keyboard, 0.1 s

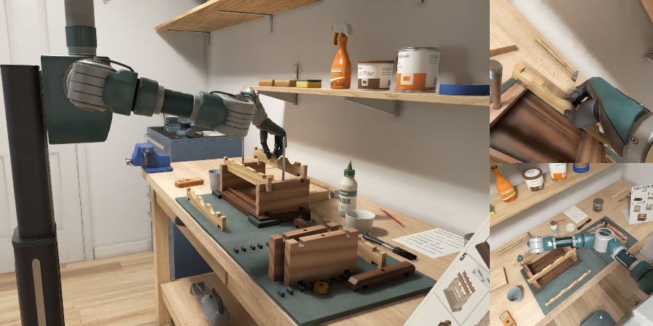R 99 268 1418, 4 100 -6, 87 -1 49, 7, tips 15 35 124, 21 58 125, 4 57 125, -12 52 121, -28 54 109. Base. Camera 448, 0 21 98, 100 -1 0

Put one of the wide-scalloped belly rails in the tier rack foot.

> f2 x7
